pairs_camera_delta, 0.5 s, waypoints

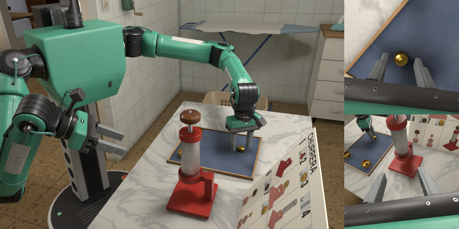R -132 72 729, 84 35 41, 23 44 -87, 59. L 251 114 1056, 3 88 47, -97 13 -19, 48. Base. Camera 633, -3 -88 -47

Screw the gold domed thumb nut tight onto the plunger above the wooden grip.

R: position x=+0 y=+0 z=+0 | L: position x=+1 y=+7 z=+4 rotation rx=+0.1 ry=+0.4 rz=+0.3 grip=-47 | base forward=+0 left=+0 turn_left=+0.0
